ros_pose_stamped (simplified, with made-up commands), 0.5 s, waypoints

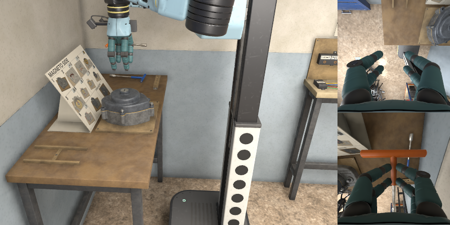R 535 -440 1085, 0 0 -100, -9 -100 0, 6, tips 18 -11 130, 19 11 131, -19 11 131, -19 -11 131. L 345 319 1233, 0 -1 -100, 0 -100 1, 44, tips 19 31 131, 19 -30 131, -19 -31 131, -19 30 131. Base. Camera 155 1162 1520, 5 -88 -47, -100 -6 0
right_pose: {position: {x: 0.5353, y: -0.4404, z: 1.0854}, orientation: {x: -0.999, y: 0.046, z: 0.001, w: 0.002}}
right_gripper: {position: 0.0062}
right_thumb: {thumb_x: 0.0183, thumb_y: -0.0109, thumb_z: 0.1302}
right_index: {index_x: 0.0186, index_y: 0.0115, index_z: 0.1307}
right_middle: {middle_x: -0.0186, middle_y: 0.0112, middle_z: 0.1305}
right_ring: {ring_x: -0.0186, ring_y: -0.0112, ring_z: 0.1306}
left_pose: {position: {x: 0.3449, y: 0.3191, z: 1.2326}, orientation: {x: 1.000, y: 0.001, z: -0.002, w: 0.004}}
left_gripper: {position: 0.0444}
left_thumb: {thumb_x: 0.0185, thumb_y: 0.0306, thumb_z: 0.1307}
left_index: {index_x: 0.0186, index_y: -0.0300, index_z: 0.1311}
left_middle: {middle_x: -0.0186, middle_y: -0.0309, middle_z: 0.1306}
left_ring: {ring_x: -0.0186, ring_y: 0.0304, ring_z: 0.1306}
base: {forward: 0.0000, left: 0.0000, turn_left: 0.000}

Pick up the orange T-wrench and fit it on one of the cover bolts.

right_pose: {position: {x: 0.5426, y: -0.4284, z: 1.1458}, orientation: {x: -0.999, y: 0.038, z: -0.005, w: 0.001}}
right_gripper: {position: 0.0000}
right_thumb: {thumb_x: 0.0183, thumb_y: 0.0047, thumb_z: 0.1227}
right_index: {index_x: 0.0186, index_y: -0.0125, index_z: 0.1185}
right_middle: {middle_x: -0.0186, middle_y: -0.0139, middle_z: 0.1168}
right_ring: {ring_x: -0.0186, ring_y: 0.0136, ring_z: 0.1169}
left_pose: {position: {x: 0.3444, y: 0.3193, z: 1.2333}, orientation: {x: 1.000, y: 0.001, z: -0.001, w: 0.004}}
left_gripper: {position: 0.0446}
left_thumb: {thumb_x: 0.0185, thumb_y: 0.0305, thumb_z: 0.1307}
left_index: {index_x: 0.0186, index_y: -0.0297, index_z: 0.1307}
left_middle: {middle_x: -0.0186, middle_y: -0.0306, middle_z: 0.1305}
left_ring: {ring_x: -0.0186, ring_y: 0.0301, ring_z: 0.1306}
base: {forward: 0.0001, left: 0.0000, turn_left: 0.000}
